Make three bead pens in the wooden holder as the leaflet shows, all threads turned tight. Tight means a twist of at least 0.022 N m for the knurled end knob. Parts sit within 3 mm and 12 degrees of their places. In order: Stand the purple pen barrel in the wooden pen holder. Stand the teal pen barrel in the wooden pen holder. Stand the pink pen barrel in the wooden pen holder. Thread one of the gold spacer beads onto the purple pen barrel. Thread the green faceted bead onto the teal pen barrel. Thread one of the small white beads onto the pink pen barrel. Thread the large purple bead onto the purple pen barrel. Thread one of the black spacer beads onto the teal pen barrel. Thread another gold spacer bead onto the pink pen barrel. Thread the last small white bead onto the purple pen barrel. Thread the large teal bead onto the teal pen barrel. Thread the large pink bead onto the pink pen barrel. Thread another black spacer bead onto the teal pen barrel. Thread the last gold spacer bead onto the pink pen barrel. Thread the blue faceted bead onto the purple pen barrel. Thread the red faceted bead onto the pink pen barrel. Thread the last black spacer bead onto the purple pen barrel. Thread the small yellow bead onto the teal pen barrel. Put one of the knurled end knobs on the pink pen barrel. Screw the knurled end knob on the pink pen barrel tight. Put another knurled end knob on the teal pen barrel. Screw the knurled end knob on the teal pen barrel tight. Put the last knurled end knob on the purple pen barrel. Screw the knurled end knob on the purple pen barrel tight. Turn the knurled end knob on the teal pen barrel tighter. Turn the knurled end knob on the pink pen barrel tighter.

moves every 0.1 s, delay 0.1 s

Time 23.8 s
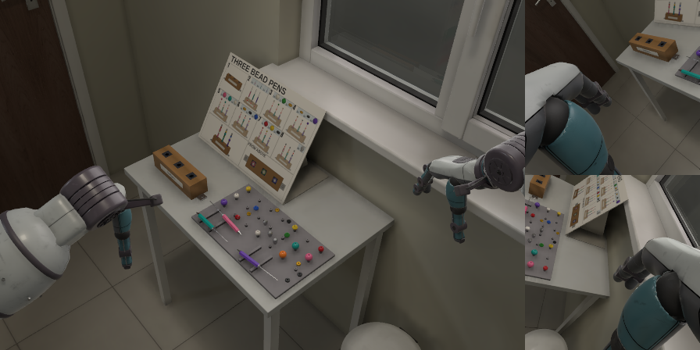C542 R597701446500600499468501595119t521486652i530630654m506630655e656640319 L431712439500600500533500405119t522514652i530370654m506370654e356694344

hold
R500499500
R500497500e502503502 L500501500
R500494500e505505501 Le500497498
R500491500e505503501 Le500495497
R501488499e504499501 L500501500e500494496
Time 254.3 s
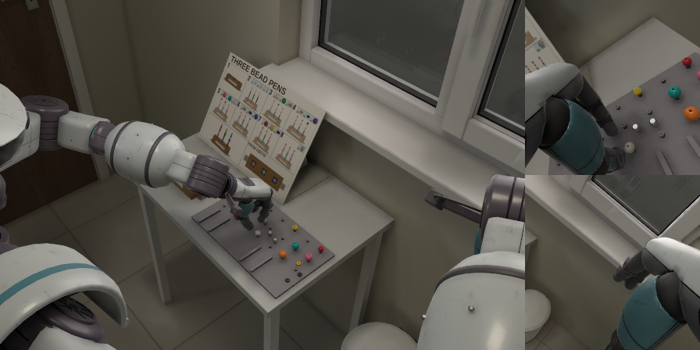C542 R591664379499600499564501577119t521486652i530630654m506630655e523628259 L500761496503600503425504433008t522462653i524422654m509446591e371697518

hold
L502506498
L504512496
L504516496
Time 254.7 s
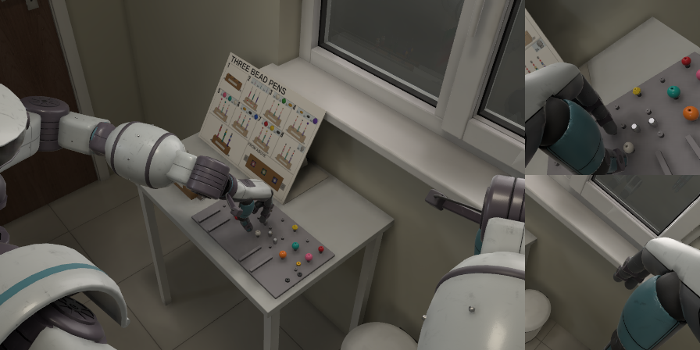C542 R591664379499600499564501577119t521486652i530630654m506630655e523628259 L501762495503600503425504434012t522464653i523419655m509446593e371697517

L503515498
L501514500
L500513500e500503498
L500508500
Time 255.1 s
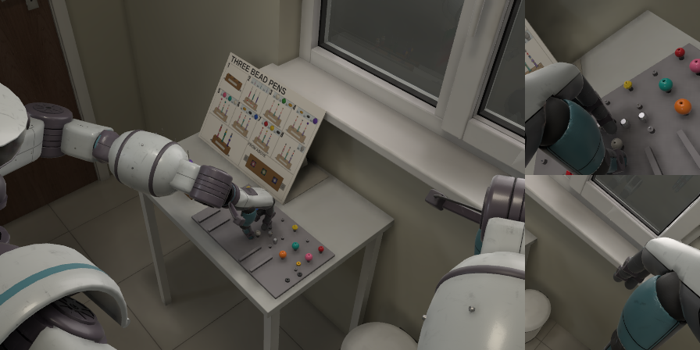C542 R591664379499600499564501577119t521486652i530630654m506630655e523628259 L502768495502600503425504434012t522465653i523419655m509446593e372701516

hold
hold
Lt500497500i500503500
Lt500494500i501506500
hold
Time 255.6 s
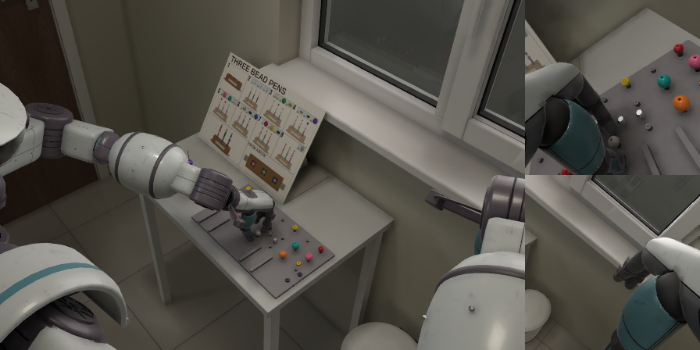C542 R591664379499600499564501577119t521486652i530630654m506630655e523628259 L502770495503600503425504434011t522464653i523420655m509446593e373701515

Lt500495500i501506500
Lt500495500i500506500
Lt500499499i500502499
Lt500496498i500504498m500500499
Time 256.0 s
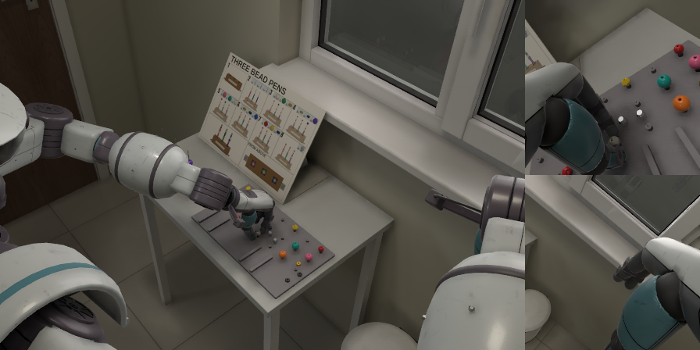C542 R591664379499600499564501577119t521486652i530630654m506630655e523628259 L502770495503600503425504434003t522459654i524426656m509446593e372701515

Lt500492497i501507497m500501496
Lt501490497i502509497
Lm500500496
Lm500500496
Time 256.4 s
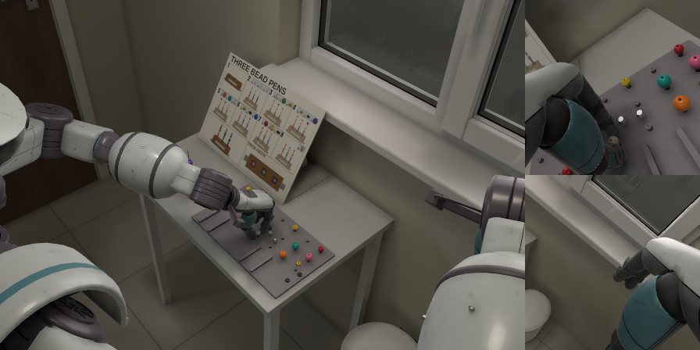C542 R591664379499600499564501577119t521486652i530630654m506630655e523628259 L502770495503600503425504434001t521458653i524427655m509446590e372701515

Li501508498m500500496
Lm500500496
L500499500
L500493500m500500496
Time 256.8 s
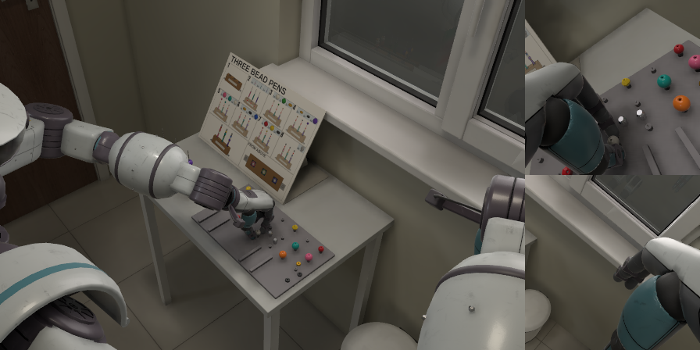C542 R591664379499600499564501577119t521486652i530630654m506630655e523628259 L502770495503600503425504434001t521457653i525427655m509446586e372701515

L499486500
L496477503m500500496
L491472508e489483509
L480471520500501500500e475479512
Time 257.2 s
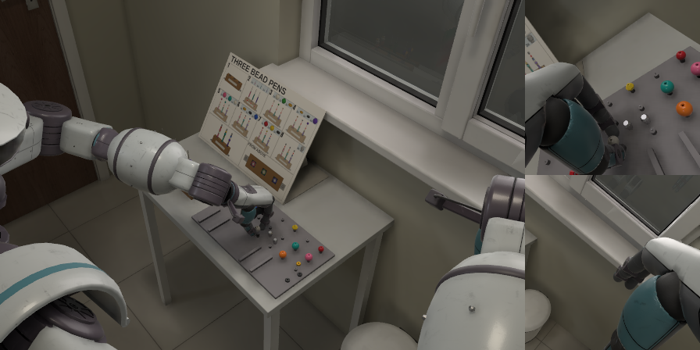C542 R591664379499600499564501577119t521486652i530630654m506630655e523628259 L501766495503600503425504434001t521457653i525427655m509446582e372699516

L469475530499502500500m500498498e462477512
L463477536499502500500e453478510
L463476538500502500500e453477507
L463477536500502501500e454478505
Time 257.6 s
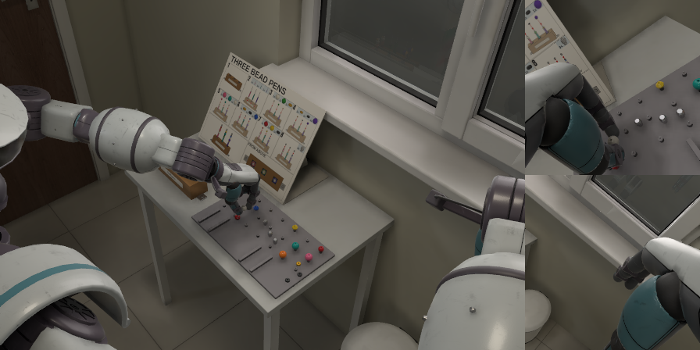C542 R591664379499600499564501577119t521486652i530630654m506630655e523628259 L490754506503600503424504435001t521457653i525427655m509444579e358690521

L463478536499502501500e455477503
L463478536499502500500e455477501
L463477537e456479498
L463477536500502500500e458480496
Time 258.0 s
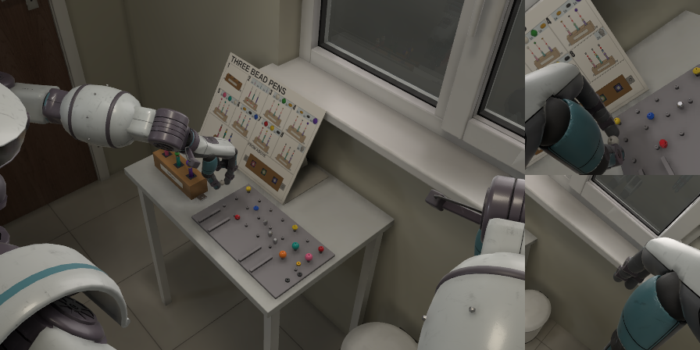C542 R591664379499600499564501577119t521486652i530630654m506630655e523628259 L477746518503600502422504437002t521457653i525427655m509444578e340681522

L463476536e460479495
L463477536500502500500e461480493
L465478535e463482492
L472482529499501500500e472485493
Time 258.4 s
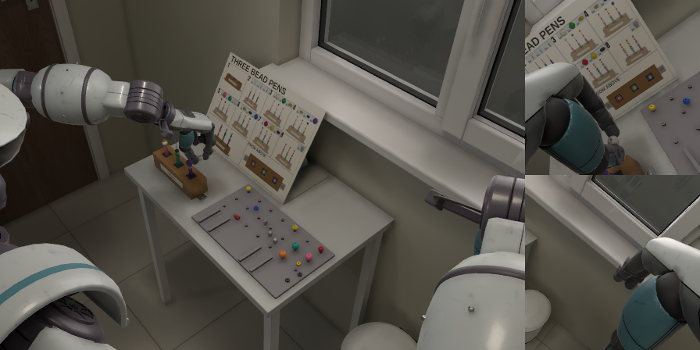C542 R591664379499600499564501577119t521486652i530630654m506630655e523628259 L460735535503600503421504439002t521457653i525427655m509444578e322673520

L479488520
L489493511
hold
hold
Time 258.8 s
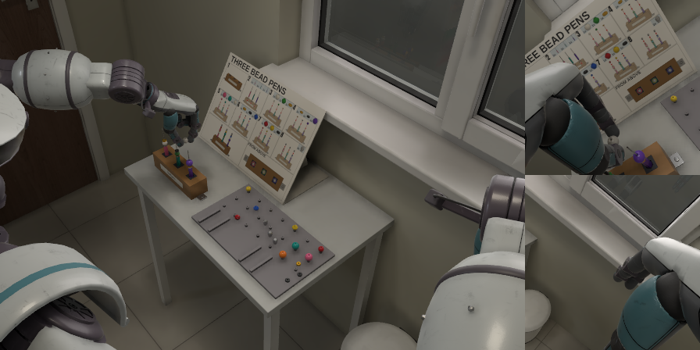C542 R590664379499600499564501577119t521486652i530630654m506630655e523628259 L451729544503600502420504440002t521457653i525427655m509444578e314668518

Lt503492498
hold
L500502499
L501504498501501500500
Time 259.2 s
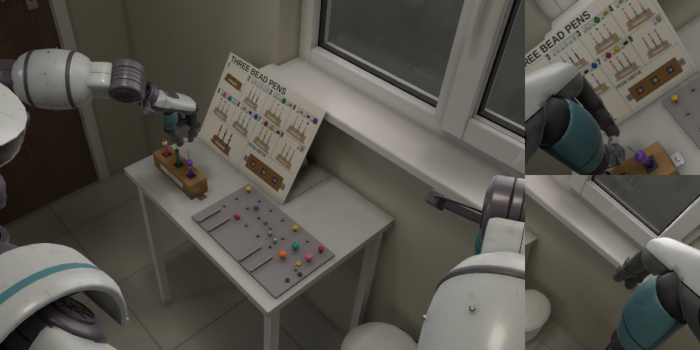C542 R591664379499600499564501577119t521486652i530630654m506630655e523628259 L451729544503600502420504440002t522458653i525427655m509444578e314668518

L502506498
L502506498
L501506498
L501505497
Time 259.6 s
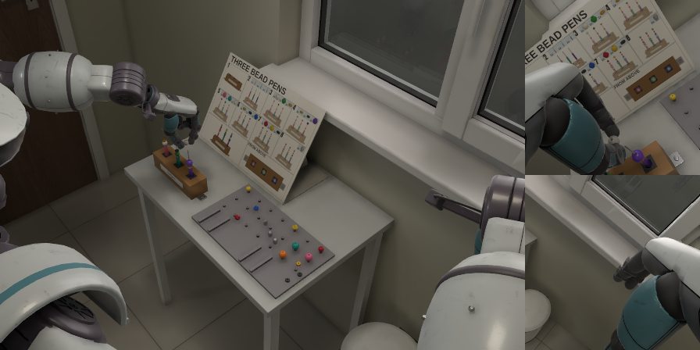C542 R591664379499600499564501577119t521486652i530630654m506630655e523628259 L452731543503600503420504441002t523458653i525427655m509444578e314669518

L501505497
L501505498
L501506499
L501505500t500492498i501509497
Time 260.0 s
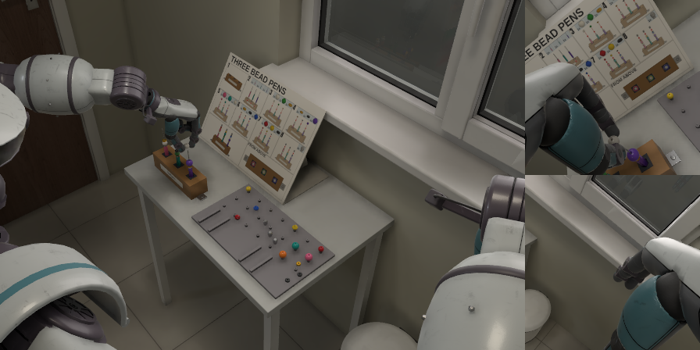C542 R591664379499600499564501577119t521486652i530630654m506630655e523628259 L452733542503600503420504441002t523458653i525427655m509444578e314670518

L500504500
L500503500
L500503500
L500502500
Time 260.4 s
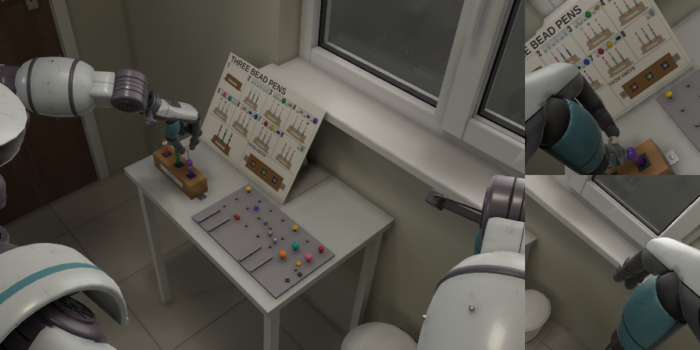C542 R591664379499600499564501577119t521486652i530630654m506630655e523628259 L452735542503600503420504441002t522458653i524427655m509444578e315671518

L500502500501500501500
L500503500
L500504500500500500500
L500505500
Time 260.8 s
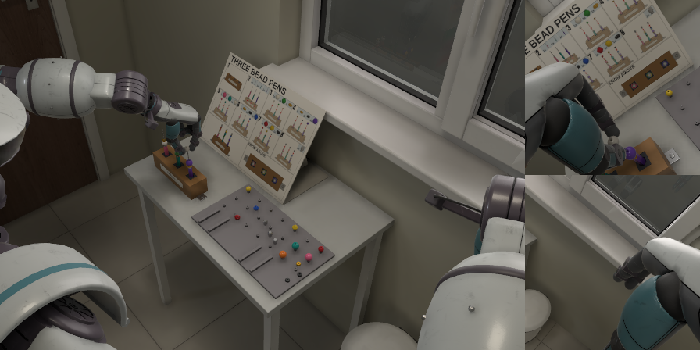C542 R591664379499600499564501577119t521486652i530630654m506630655e523628259 L452736542502600504419504441002t522458653i524427655m509444578e315671518

hold
hold
hold
L500507500
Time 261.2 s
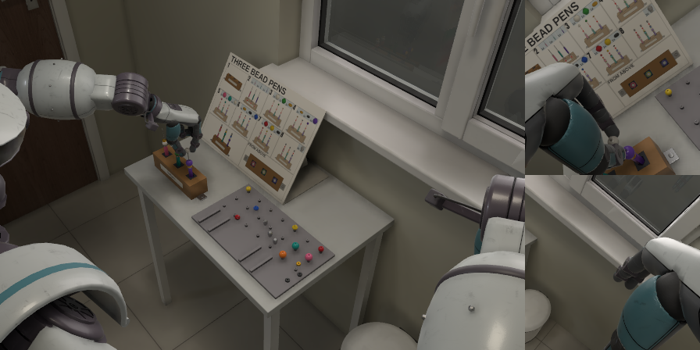C542 R591664379499600499564501577119t521486652i530630654m506630655e523628259 L452737542503600503420504441002t522458653i524427655m509444578e315672518

L500515500
L500519500500499500500e502505500
L501516500t501493498i500506498e501504500
L501509499t500498499i500502499e501502500
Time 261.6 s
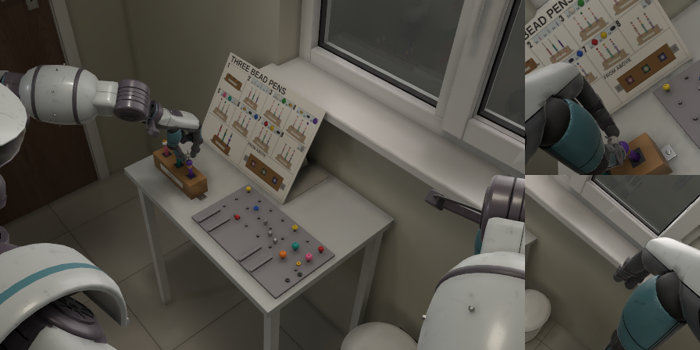C542 R591664379499600499564501577119t521486652i530630654m506630655e523628259 L452743543503600503420504440002t522458653i524427655m509444578e316673518

L500504499t500501500i500499500
hold
Lt500501500
L500500500499500500500t500501500i500499500
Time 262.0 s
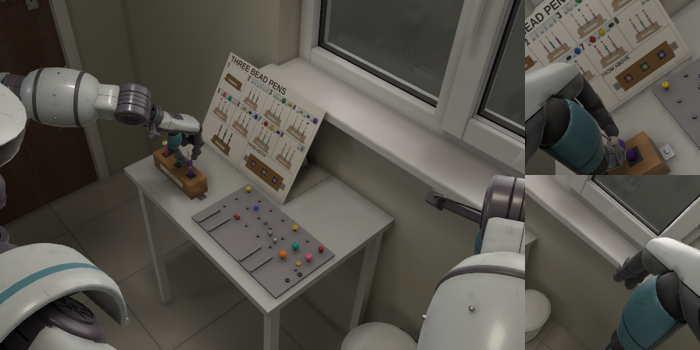C542 R591664379499600499564501577119t521486652i530630654m506630655e523628259 L453744542503600503420504440004t521459653i524426655m509444578e316674518

Lt501503500i500497500
Li500496500
Lt500503500m500500502
Li499498500m500502508
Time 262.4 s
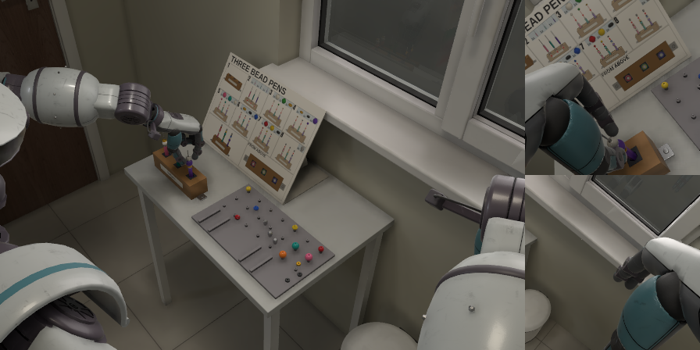C542 R591664379499600499564501577119t521486652i530630654m506630655e523628259 L453744542503600502420504440008t522462653i524422655m509444578e316674518

Lm500502509
Lm500503507
Lm500502505
Lm500501504
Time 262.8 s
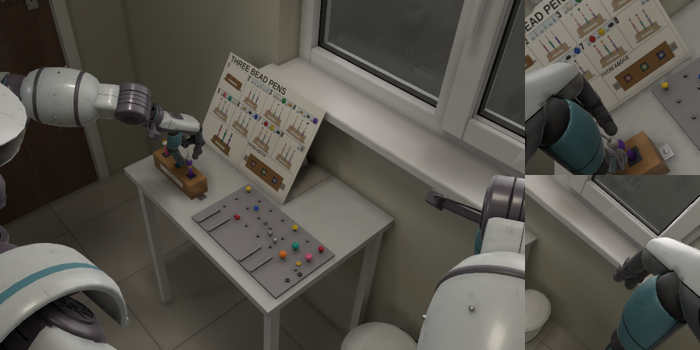C542 R591664379499600499564501577119t521486652i530630654m506630655e523628259 L453744542503600502420504440009t522463653i523421655m509446587e316674518

hold
L500498500m500499502
L500489500
L500477500t500503500i500497500m499499502
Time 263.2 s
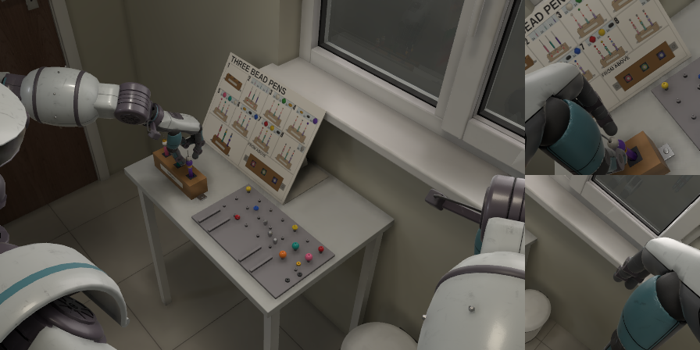C542 R591664379499600499564501577119t521486652i530630654m506630655e523628259 L453744542503600502420504440008t522463653i523421655m509447591e316674518

L503466497500501500500t500504500i500496500m499499502
L509465492500502500500
L522482483500505500500e518496507
L535504474500508500500e530504509
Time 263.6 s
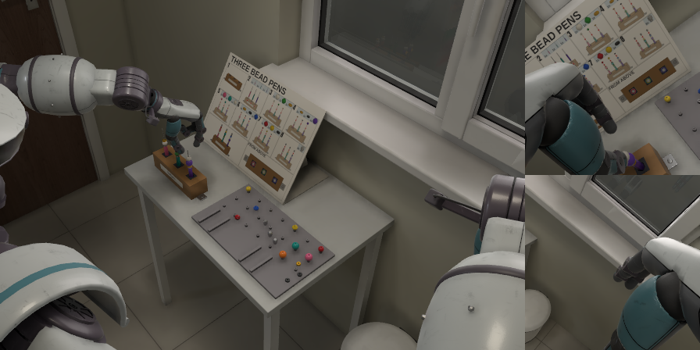C542 R590664379499600499564501577119t521486652i530630654m506630655e523628259 L455731540503600503419504442014t521466653i523418655m508446593e316671519

L542518469500509501500e537513509
L543518468500509500500e539514508
L541519467500509500500e539515506
L540518468500509500500e539514505
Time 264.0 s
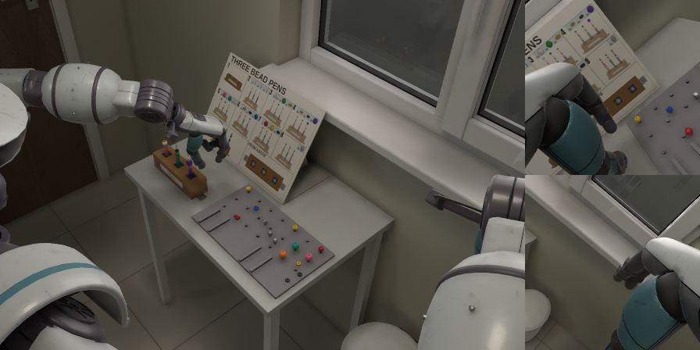C542 R591664379499600499564502577119t521486652i530630654m506630655e523628259 L471737528503600502412503452014t521467653i523417655m508446593e330674522

L541517468500509499500e540513503
L541518468500510499500
L542517468500510499500
L541519468500509500500e544515498
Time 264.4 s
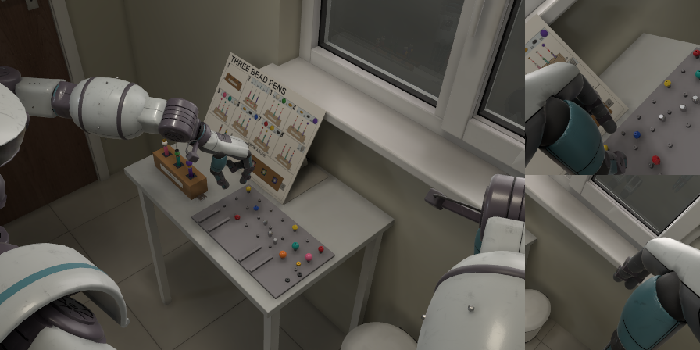C542 R591664379499600499564501577119t521486652i530630654m506630655e523628259 L488744515503600501407504464014t521467653i523417655m508446593e346679524

L541518468500509500500e544512497
L541517468500509499500e543512495
L542517467500509499500e543512493
L541518467500509499500e543512492
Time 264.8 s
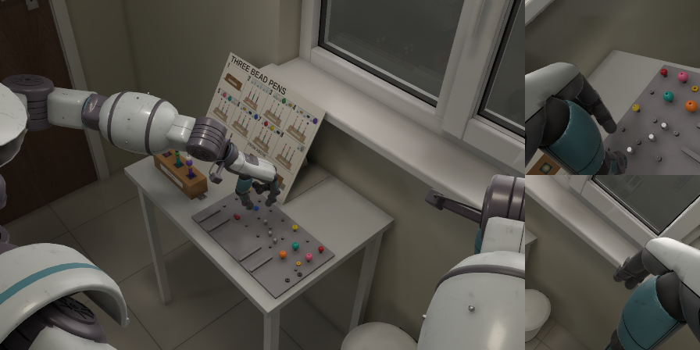C542 R591664379499600499564502577119t521486652i530630654m506630655e523628259 L505752501503600501403503477014t521467653i523417655m508446593e364685522

L541518468500509499500
L539517470500509499500
L532513475500507499500
L523509482500505500500
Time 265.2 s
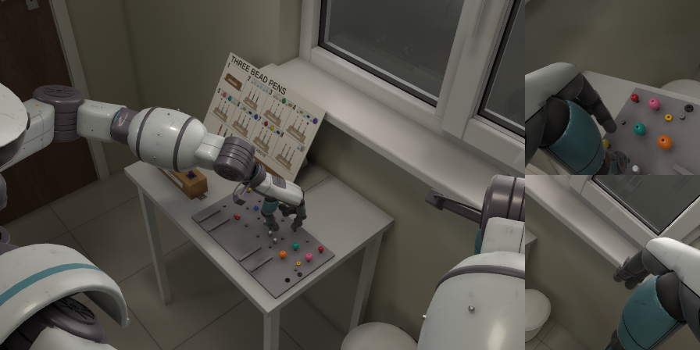C542 R591664379499600499564502577119t521486652i530630654m506630655e523629259 L521759489504600500401504489014t521467653i523417655m508446593e382690518

L512505491
L504501497500501499500
Le499497501
hold
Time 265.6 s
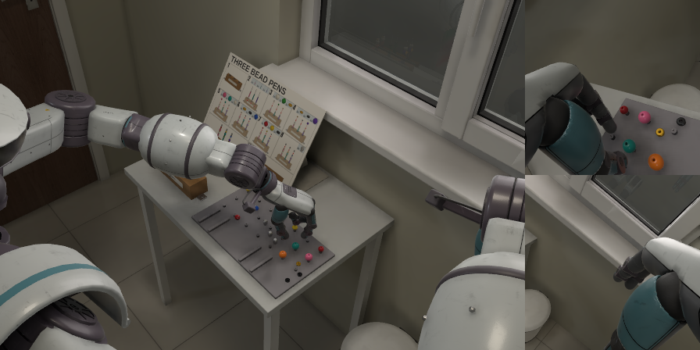C542 R591664379499600499564501577119t521486652i530630654m506630655e523629259 L526761485504600500400504492014t521467653i523417655m508446593e389692515

hold
L501506496
L502510494
L502514494
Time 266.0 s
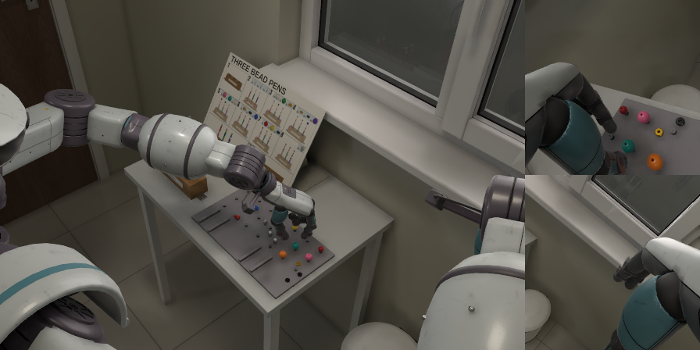C542 R591664379499600499564501577119t521486652i530630654m506630655e523628259 L526762484504600500400504493014t521467653i523417655m508446593e389691516

L501514497
L500514498
L500512500
L500507501
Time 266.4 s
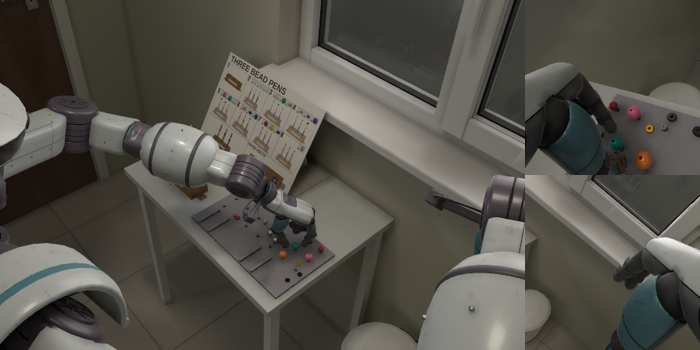C542 R591664379499600499564501577119t521486652i530630654m506630655e523628259 L526768483504600500400504493014t521467653i523417655m508446593e390695514

L500503500
hold
Lt500499500i500501500
Lt500496500i500504500
hold
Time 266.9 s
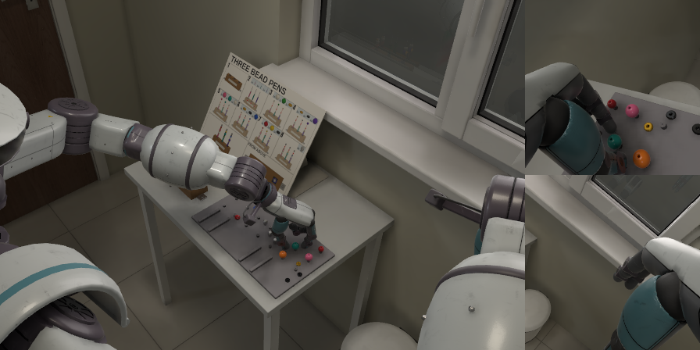C542 R591664379499600499564501577119t521486652i530630654m506630655e523628259 L526769483504600500400504493014t521467653i523418655m508446593e390696514

Lt500496500i500504500
Lt500497500i500504500
Lt500497500i500504500
Lt500497500i501505500
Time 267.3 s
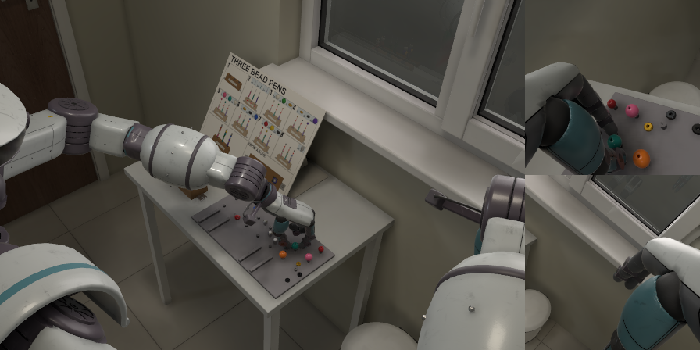C542 R591664379499600499564501577119t521486652i530630654m506630655e523628259 L526769483504600500400504493007t522462653i524423655m508446593e390696514

Lt500500501i500500499
Lt500498500i500503499m500500499
Lt501495498i501506498m500500497
Lt501491497i501509498m501501496
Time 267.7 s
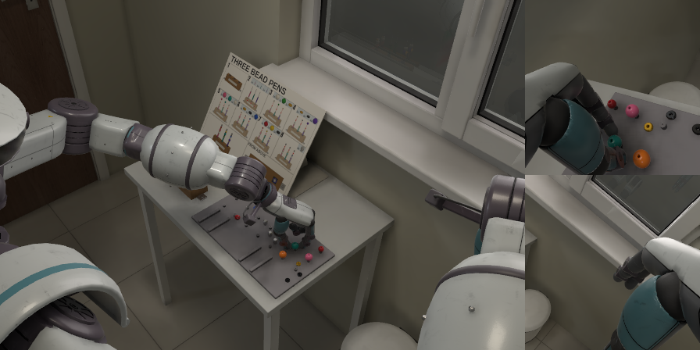C542 R591664379499600499564501577119t521486652i530630654m506630655e523628259 L526769483504600500400504492006t521462654i524424654m508446593e390696514

Lm501500496
Lm500500496
Lm500500496
Lm500500496
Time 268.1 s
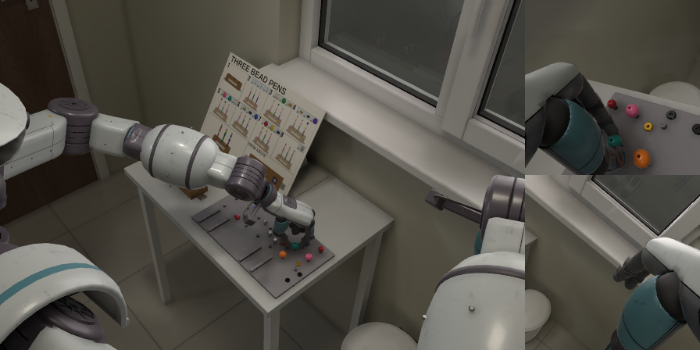C542 R591664379499600499564501577119t521486652i530630654m506630655e523628259 L526769483504600500400504492004t522460653i524425655m509446588e390696514

L500499500m500500496
L500493500
L499486501m500500496
L494477505e494485508
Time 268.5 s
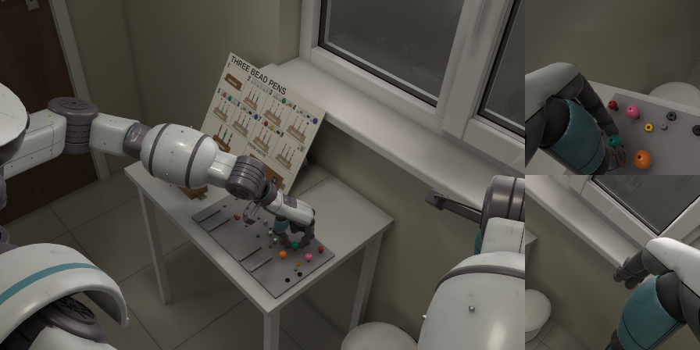C542 R591664379499600499564501577119t521486652i530630654m506630655e523628259 L526767483504600500400504493004t522460653i524425655m509446583e390696514

L487472511501499500500
L475472522500498500500m500499498
L465478531500496501500
L458481537500496501500e455483514
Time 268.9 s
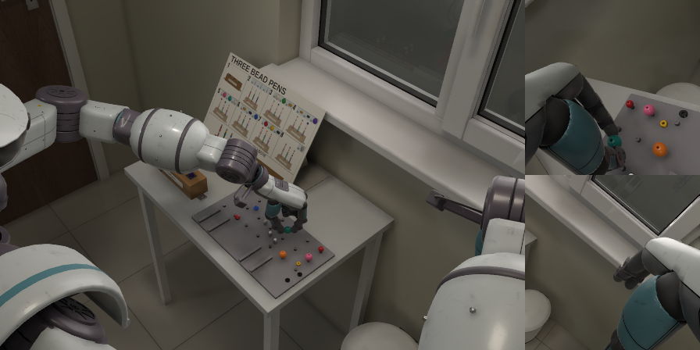C542 R591664379499600499564501577119t521486652i530630654m506630655e523629259 L519757489504600501401504490005t522460653i524425655m509445580e384690518

L457482537500496500500e454482512
L458481537499496500500e453482510
L458482537499495501500e455483507
L458482537500496501500e455483505
